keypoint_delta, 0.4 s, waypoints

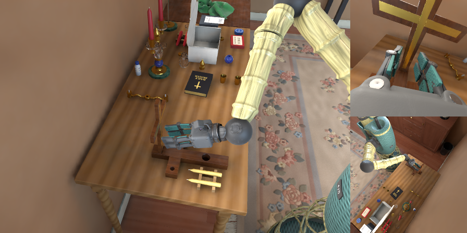R -20 702 571, -93 33 18, 19 -1 98, 41. Camera 818, 0 73 69, 100 1 0

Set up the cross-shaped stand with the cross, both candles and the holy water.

R527457474564596500559597475
